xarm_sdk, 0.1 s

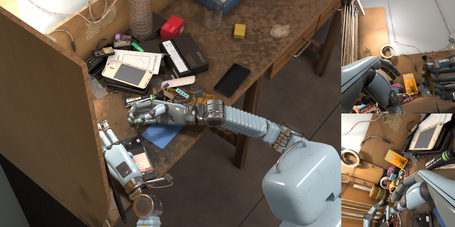R 782 1 858, 10 98 15, 94 -4 -33, 4, tips 17 76 127, 24 94 124, 7 100 128, -11 108 123, -28 111 106. L 791 80 822, 59 -55 -59, -73 -6 -68, 108, tips 15 -30 126, 25 -155 128, 6 -155 127, -9 -63 72, -21 -61 62. Camera 79 683 2145, 39 -47 -79, -77 -64 0
right.set_servo_cartesian([782.4, 0.9, 857.9, -64.6, -68.9, -29.7])
right.set_gripper_position(32)
right.move_thumb(17.4, 76.5, 127.2)
right.move_index(24.0, 94.2, 124.4)
right.move_middle(7.4, 100.0, 127.7)
right.move_ring(-11.4, 108.4, 122.6)
right.move_little(-27.7, 111.3, 106.0)
left.set_servo_cartesian([790.5, 79.8, 822.2, -131.3, -25.7, -111.8])
left.set_gripper_position(850)
left.move_thumb(14.8, -30.2, 126.4)
left.move_index(24.6, -155.2, 127.8)
left.move_middle(6.2, -155.2, 127.0)
left.move_ring(-9.3, -62.8, 71.7)
left.move_little(-20.7, -61.0, 62.4)

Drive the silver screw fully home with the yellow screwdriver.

right.set_servo_cartesian([784.5, -2.5, 858.5, -65.1, -68.9, -16.7])
right.set_gripper_position(0)
right.move_thumb(19.1, 83.0, 125.1)
right.move_index(22.6, 86.1, 121.4)
right.move_middle(8.1, 100.4, 127.3)
right.move_ring(-11.3, 108.5, 122.6)
right.move_little(-27.6, 110.6, 106.3)
left.set_servo_cartesian([791.2, 79.5, 820.7, -131.2, -25.7, -111.9])
left.move_thumb(14.1, -28.6, 126.0)
left.move_ring(-9.6, -63.0, 71.2)
left.move_little(-19.9, -61.1, 62.3)
